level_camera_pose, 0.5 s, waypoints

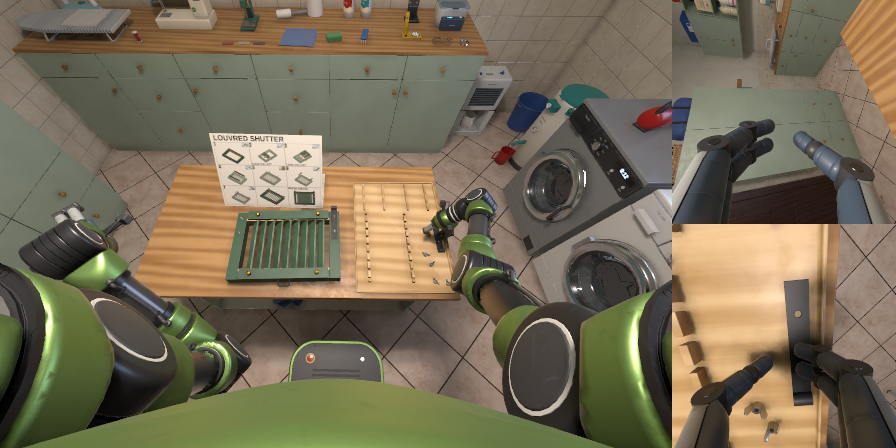R 389 905 462, 0 100 0, 100 0 1, 23, tips 0 -21 146, 12 20 147, -12 20 147. L -583 509 302, -71 26 66, 16 96 -21, 20, tips 0 19 146, 12 -18 147, -12 -18 147. Base. Camera 931, 0 87 49, 100 0 0
R597726365500600500600500501023t500500500i500500500m500500500 L354627325429526566516596479020t500500500i500500500m500500500 B500500500

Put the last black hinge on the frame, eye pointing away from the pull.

R594727365500600500600500501024
